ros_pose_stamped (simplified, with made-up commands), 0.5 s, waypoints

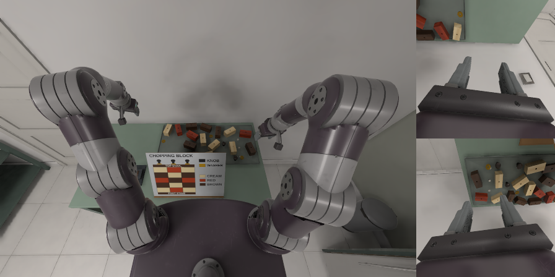R 446 -267 355, 29 4 -96, -16 99 0, 56. L 554 385 414, 42 24 -88, -3 97 25, 56. Base. Head 0 54. Camera 15 0 941, 58 0 -81, 0 -100 0
right_pose: {position: {x: 0.4458, y: -0.2667, z: 0.3550}, orientation: {x: -0.078, y: 0.986, z: 0.011, w: 0.148}}
right_gripper: {position: 0.0560}
left_pose: {position: {x: 0.5544, y: 0.3850, z: 0.4143}, orientation: {x: 0.014, y: 0.968, z: 0.125, w: 0.215}}
left_gripper: {position: 0.0560}
base: {forward: 0.0000, left: 0.0000, turn_left: 0.000}
head: {pan: -0.001, tilt: 0.948}

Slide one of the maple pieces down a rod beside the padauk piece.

right_pose: {position: {x: 0.4461, y: -0.2671, z: 0.3548}, orientation: {x: -0.079, y: 0.986, z: 0.011, w: 0.148}}
right_gripper: {position: 0.0554}
left_pose: {position: {x: 0.6269, y: 0.2248, z: 0.3390}, orientation: {x: 0.179, y: 0.960, z: 0.035, w: 0.210}}
base: {forward: 0.0001, left: 0.0000, turn_left: 0.000}
head: {pan: 0.001, tilt: 0.949}
